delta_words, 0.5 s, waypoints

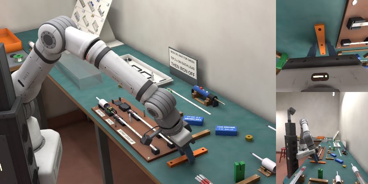R 91 746 1075, 32 93 19, -49 -1 87, 36. Base. Camera 761, -4 43 90, 100 8 0

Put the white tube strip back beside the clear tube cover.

R left 29 up 73 near 5 cw 4 close 3 B500500500
